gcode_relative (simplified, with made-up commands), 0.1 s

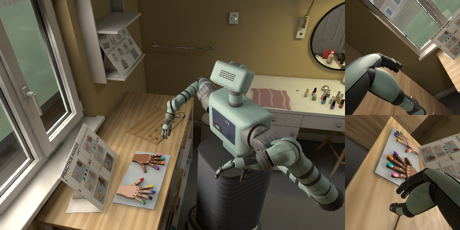R 247 -355 865, 3 3 -100, 88 48 4, 21, tips 13 22 105, 18 56 105, 3 56 106. L 355 363 1250, 38 -18 -91, -82 38 -42, 81, tips 13 10 103, 18 -89 104, 3 -90 105. Base. Camera 783 801 1930, -37 -73 -58, -88 47 -3

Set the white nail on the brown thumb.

T1 G91 G1 X-16.2 Y-17.9 Z0.2 A0.0 B0.0 C0.0 S21.5
